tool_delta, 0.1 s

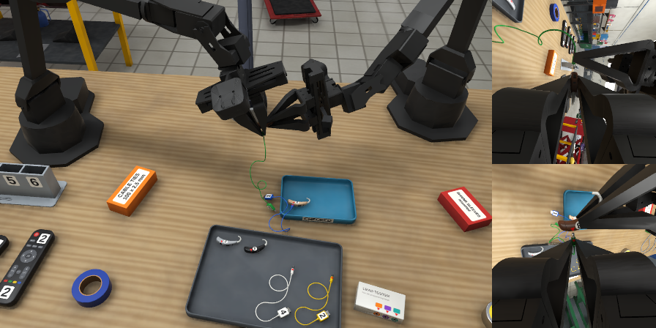R 23 444 530, 38 92 -11, 92 -38 2, 4. L 42 449 563, -94 22 -26, -22 -97 -3, 8. Camera 633, -1 71 71, 100 1 0

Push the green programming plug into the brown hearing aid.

R500500500500500500496 L500500500500500500492
